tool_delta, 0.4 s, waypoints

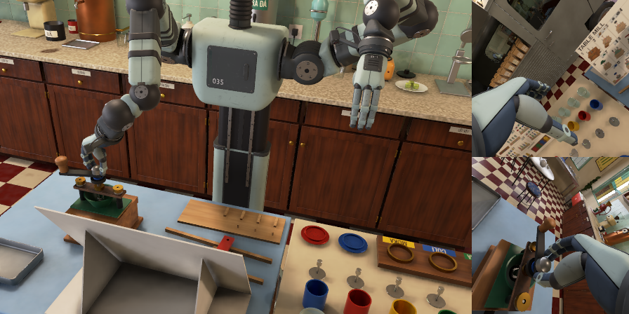R -320 570 883, 0 100 1, -77 -1 63, 33, tips 13 16 105, 20 62 105, 5 62 106, -8 34 55. L 262 331 761, 0 100 0, 25 0 97, 81, tips 13 10 103, 18 -89 104, 3 -89 105, -11 -90 102. Base. Camera 776, 3 51 86, 100 -6 0

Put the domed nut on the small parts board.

R500501500500500601500t500500500i500501500m500500500r500500500 L500500500500500500500 B500500500
